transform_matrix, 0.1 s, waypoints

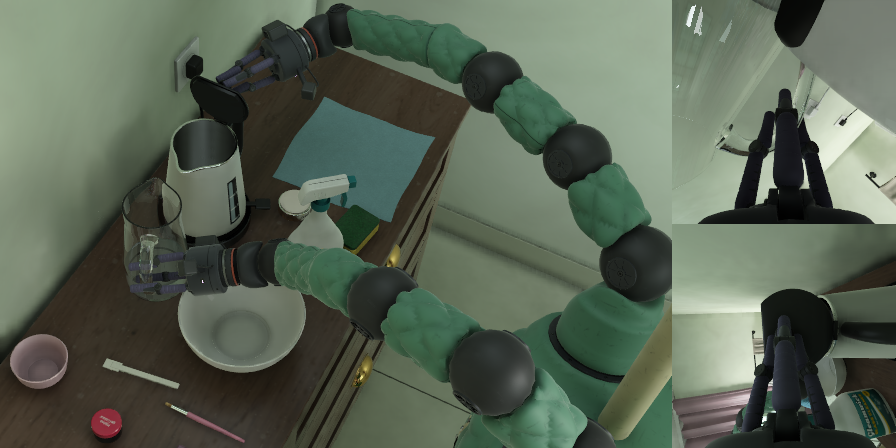R 790 -271 1093, 51 84 -16, 43 -41 -80, 22. L 771 70 936, 87 42 -26, -42 36 -83, 28. Camera 185 860 2338, 19 -59 -78, -90 -42 10
right matrix: 0.743 0.431 0.513 0.790 -0.342 -0.414 0.844 -0.271 0.575 -0.802 -0.161 1.093; gripper: 0.022
left matrix: 0.260 -0.420 0.869 0.771 -0.834 0.355 0.421 0.070 -0.486 -0.835 -0.258 0.936; gripper: 0.028

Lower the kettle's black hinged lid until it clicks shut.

right matrix: 0.743 0.431 0.513 0.790 -0.336 -0.424 0.841 -0.271 0.580 -0.797 -0.170 1.091; gripper: 0.000
left matrix: 0.258 -0.419 0.871 0.772 -0.833 0.360 0.420 0.069 -0.489 -0.834 -0.256 0.960; gripper: 0.000
